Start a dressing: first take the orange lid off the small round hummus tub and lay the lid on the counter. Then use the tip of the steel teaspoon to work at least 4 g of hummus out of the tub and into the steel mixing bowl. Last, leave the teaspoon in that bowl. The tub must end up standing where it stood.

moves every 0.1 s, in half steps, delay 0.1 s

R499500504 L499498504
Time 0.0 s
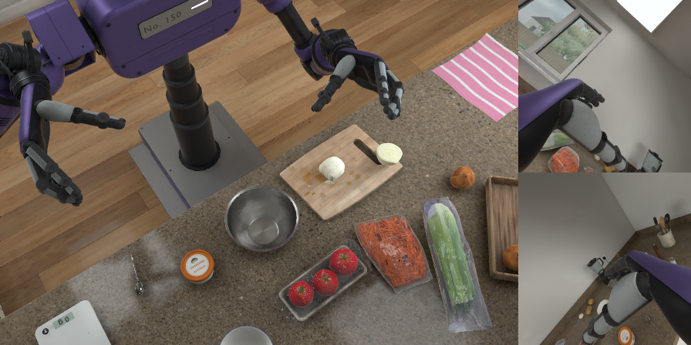C557 R395749425589529463461504408168t526482716i537682718m507683719r478684713l451681680e262810461 L553782482463497407415541532168t526518716i537318718m507317719r478316713l451319680e544897635

Ri499500500m500497500
Ri496500500m500466497r500482502l500496502
Ri493500499m501423474r501428488l503461511
Ri492500499m503406433r503398448l510407492
Ri494501499m503434426r504414407l513395443
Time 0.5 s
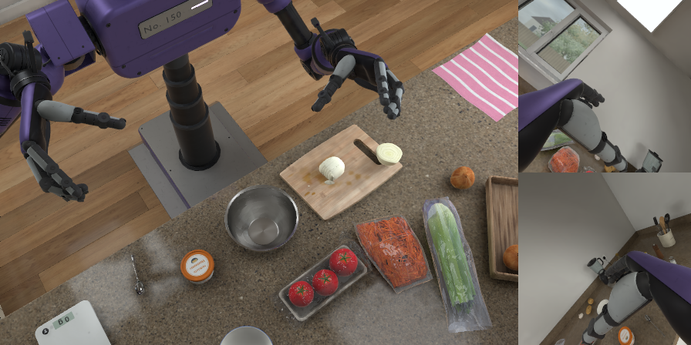C557 R395749425589529464461505408154t526482716i533682718m507642713r478654714l452669685e261810461 L553782483463497407415541532168t526518716i537318718m507317719r478316713l451319680e544897635

Rm503473448r503462421l509435421
Ri499500500m501494480r501494459l502483439
R497498501m501499489l500501478
Rm500500492r501500497l500503492
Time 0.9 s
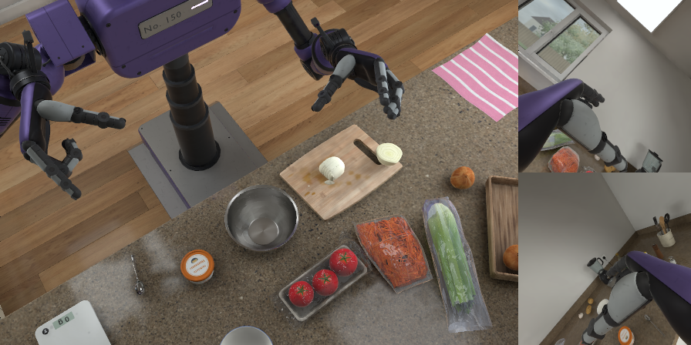C557 R395749425589529463461505408122t526481716i527683717m511576638r482570619l463566614e262810461 L553782483463497407415541532168t526518716i537318718m507317719r478316713l451319680e544897635

Rl501502495
Rl501500497
Rl501500498
hold
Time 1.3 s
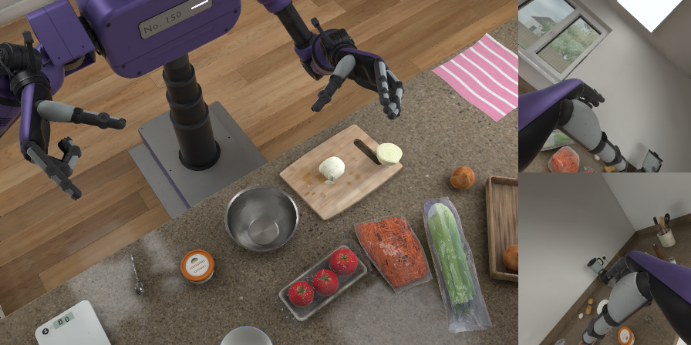C557 R395749425589529463461505408122t526481716i527683717m511576630r483570616l463568606e261810461 L553782482463497407415541532168t526518716i537318718m507317719r478316713l451319680e544897635

Li498500500m500517500r500506501
Li494500500m500560486r499540498l502522509
Li491500499m502595447r502599464l508574505
Li492500499m504581421r504601421l512607465
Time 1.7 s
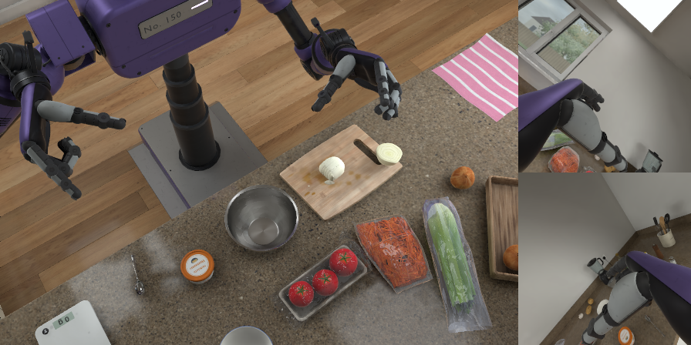C557 R395749425589529463461505408122t526481716i527683717m511576630r483570616l463569605e261810461 L553782483463497407415541532153t526518716i533318718m507362712r477345713l452334687e544897635

Lm503541436r504562415l509582421
Ll505533424
Lm501503488r501501485l500502461
Lm500500492r501500496l501500494
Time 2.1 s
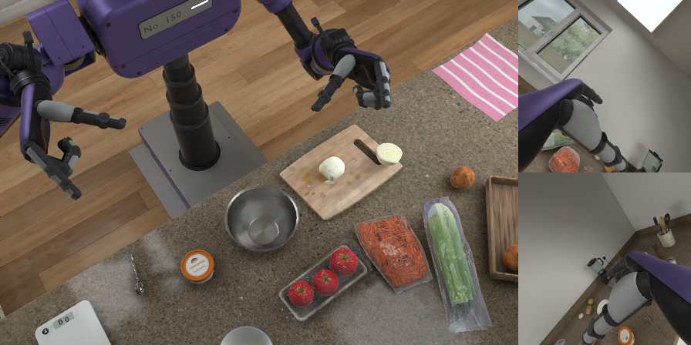C557 R395749425589529463461505408122t526481716i527683717m511576630r483570616l463569605e261810461 L553782483463497407415541532122t526519716i526318717m510424637r482431624l463433610e544897635

Lr501500496l501500497
hold
Lr500500496l501499497
Lr500500497l500499499
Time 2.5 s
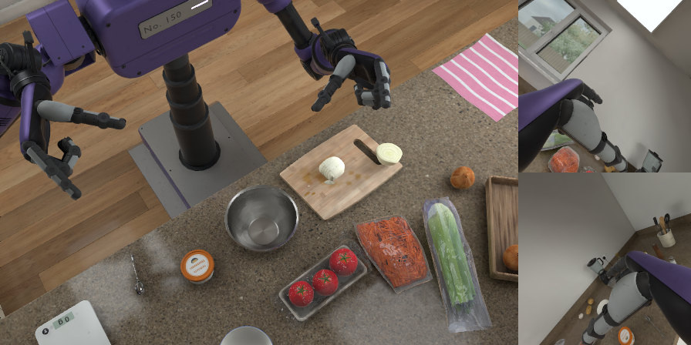C557 R395749425589529463461505408122t526481716i527683717m511576630r483570616l463569605e261810461 L553782482463497407415541532122t526519716i526318717m510424630r483431619l463432605e544897635

R497490503e521510488 L497490501r500499497e489496483
R496476505e533506484 L497476503e473488474
R494460504e538494483 L497458503e466474469
R496448505e540482482 L499448504e470462466
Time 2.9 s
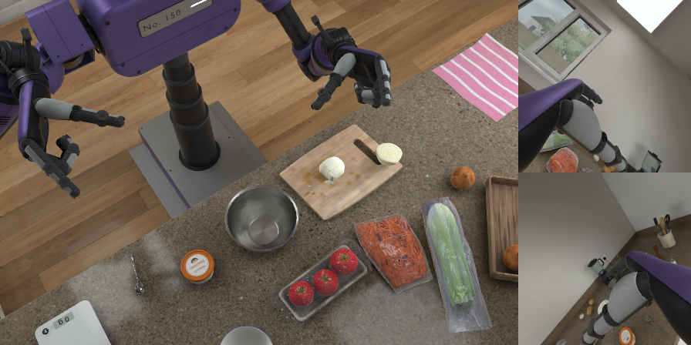C557 R395746425589528463461504408122t526481716i527683717m511576630r483570616l463569605e264810460 L553778482463496407415541532122t526519716i526318717m510424630r483430616l463431605e541896633

R499444504e543474481 L499444504e474458465
R501448503e538476483 L499450502e476460471
R499454502e532480488 L499454502e480460478
R497456503e530484492 L497456501e481460483
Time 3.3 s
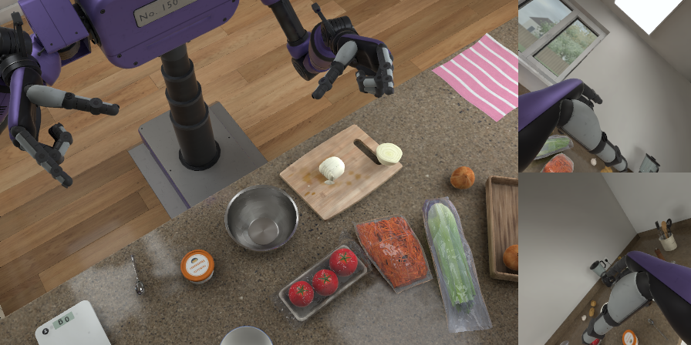C557 R395735425589529464461505408122t526481716i527683717m511576630r483570616l463569605e269803457 L553767483463497407415541533122t526519716i526318717m510424630r483430616l463431605e535888627

R497456503e530486493 L497456501e478460484
R499458502e532486492 L499458502e476460483
R499464502e534492493 L501466503e475462487
R499476502e534504495 L499478502e475472491
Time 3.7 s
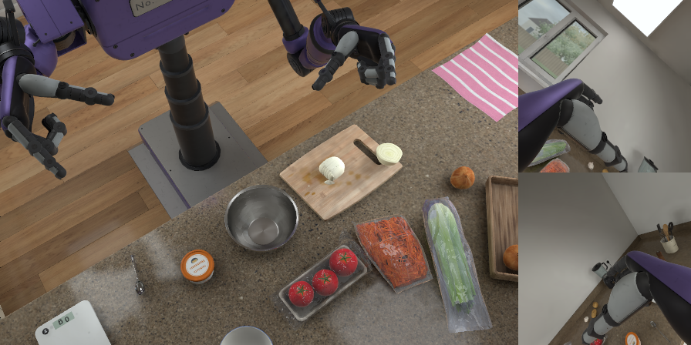C557 R395726425589529464461505408122t526481716i527683717m511576630r483570616l463569605e274797456 L553758483463497407415541533122t526519716i526318717m510424630r483430616l463431605e530879625

Re529516495 L497492501e482488491
R499500502 Le491498488
hold
hold
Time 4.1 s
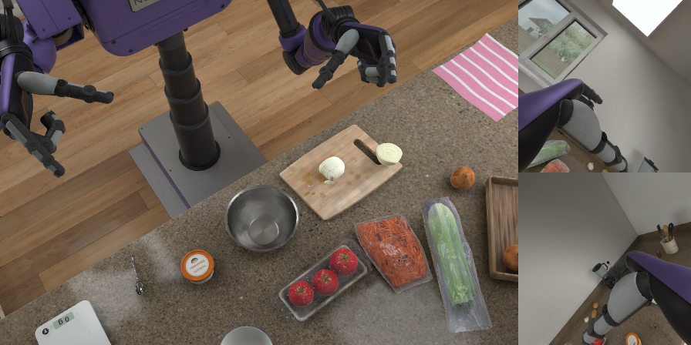C557 R395725425589529464461505408122t526481716i527683717m511576630r483570616l463569605e278797455 L553757482463497407415541533122t526519716i526318717m510424630r483430616l463431605e526876625

hold
hold
hold
L499498502
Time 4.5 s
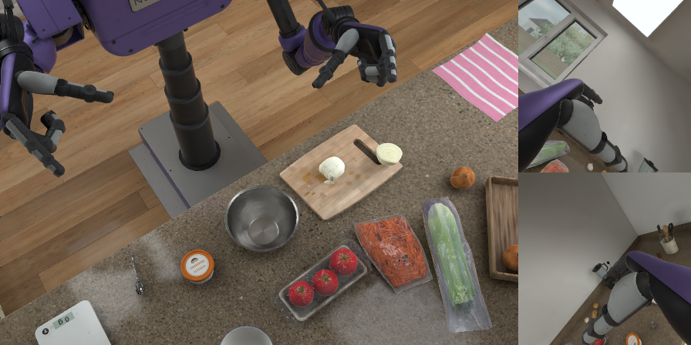C557 R395724425589529463461505408122t526481716i527683717m511576630r483570616l463569605e278797455 L553757482463497407415541532122t526519716i526318717m510424630r483430616l463431605e526876624

hold
hold
hold
hold
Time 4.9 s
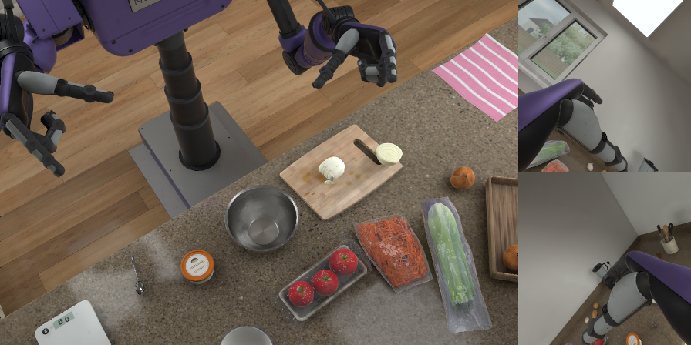C557 R395724425589529463461505408122t526481716i527683717m511576630r483570616l463569605e278797455 L553757482463497407415541532122t526519716i526318717m510424630r483430616l463431605e526876624

hold
hold
hold
hold
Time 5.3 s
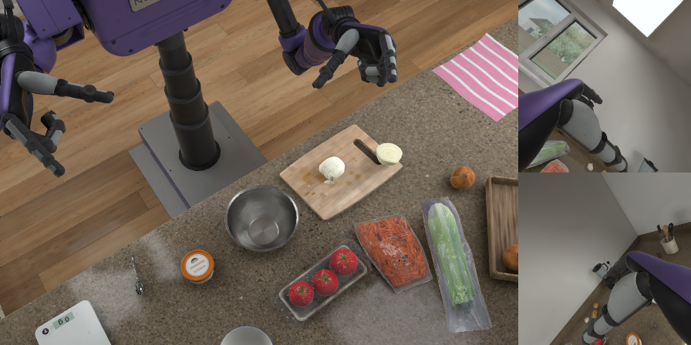C557 R395724425589529463461505408122t526481716i527683717m511576630r483570616l463569605e278797455 L553757482463497407415541532122t526519716i526318717m510424630r483430616l463431605e526876624

R501516498499496504500t500502501i500493502e478512514 L486508491503504497500t500498501i500506502e532490507
R505538491499494508500t500510501i500483502e456518529 L473520476508508496500t500490501i500517502e559480519
R510562482500490511500t500513502i500482502e474548531 L455532459515512495500t500487502i500518502e562474511
R513580475501486515500t500513501i500488500e489570532 L444542449518514491500t500487501i500512500e554472496
